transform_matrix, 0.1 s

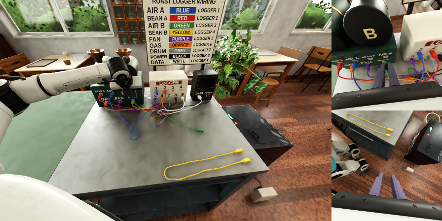R 328 -393 1022, 17 20 -97, 76 -65 0, 29. L 587 418 949, 53 31 -79, 50 -87 0, 12. Base. Head 23 40. Camera 148 33 1301, 70 30 -64, 39 -92 0
right matrix: 0.626 0.762 0.167 0.328 0.736 -0.648 0.195 -0.393 0.257 0.001 -0.966 1.022; gripper: 0.029
left matrix: 0.685 0.499 0.530 0.587 0.394 -0.867 0.306 0.418 0.613 -0.001 -0.790 0.949; gripper: 0.012
base: 0.000 0.000 0.000
head: 0.402 0.700

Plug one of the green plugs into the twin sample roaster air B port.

left matrix: 0.683 0.501 0.531 0.593 0.395 -0.866 0.308 0.422 0.614 -0.001 -0.789 0.949; gripper: 0.000
head: 0.399 0.700
